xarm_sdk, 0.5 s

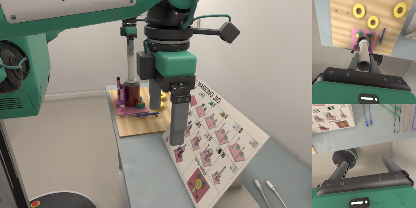R 424 -549 384, 0 0 -100, 0 -100 0, 110. L 504 231 312, 0 0 -100, -1 -100 0, 33. Base. Camera 313 -871 579, 26 86 -44, 96 -27 2
right.set_servo_cartesian([424.5, -548.8, 384.2, -179.9, 0.1, 0.0])
right.set_gripper_position(850)
left.set_servo_cartesian([504.0, 231.1, 312.1, -179.8, -0.1, -0.5])
left.set_gripper_position(252)
base.move(0.0, 0.0, 0.0)

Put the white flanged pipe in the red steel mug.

right.set_servo_cartesian([424.5, -548.9, 384.1, -179.9, 0.0, 0.0])
left.set_servo_cartesian([504.4, 230.9, 250.1, -179.8, -0.2, -0.5])
left.set_gripper_position(184)
base.move(0.0, 0.1, 0.0)
